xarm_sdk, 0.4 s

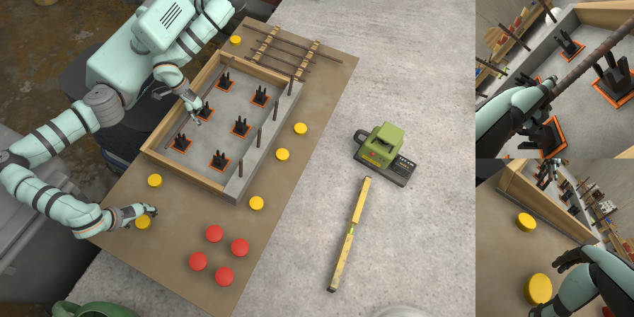R 437 -452 240, 1 0 -100, 50 87 0, 66, tips 12 0 105, 18 78 106, 3 78 106. L 382 -62 250, -12 -2 -99, -99 -11 12, 0, tips 54 -81 66, 19 -38 47, 4 -38 46. Base. Camera 844 -593 1217, -22 41 -88, 88 48 0
right.set_servo_cartesian([437.4, -452.0, 239.6, 179.7, 0.2, 150.3])
right.set_gripper_position(695)
right.move_thumb(12.1, -0.4, 104.5)
right.move_index(17.8, 78.1, 105.9)
right.move_middle(3.0, 78.2, 105.5)
left.set_servo_cartesian([382.4, -62.4, 250.3, 173.3, -0.2, -83.5])
left.set_gripper_position(0)
left.move_thumb(53.9, -80.7, 66.4)
left.move_index(18.8, -37.9, 47.0)
left.move_middle(3.9, -38.1, 46.1)
base.move(0.0, 0.0, 0.0)

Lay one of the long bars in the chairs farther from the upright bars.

right.set_servo_cartesian([437.3, -452.0, 239.7, 179.8, 0.3, 150.3])
right.set_gripper_position(693)
right.move_thumb(12.2, -0.3, 104.5)
right.move_index(17.7, 77.7, 105.8)
right.move_middle(3.0, 77.6, 105.5)
left.set_servo_cartesian([383.6, -61.2, 230.6, 173.6, 0.5, -83.0])
left.move_thumb(53.5, -80.8, 67.1)
left.move_index(19.8, -39.4, 47.2)
left.move_middle(3.9, -39.8, 44.7)
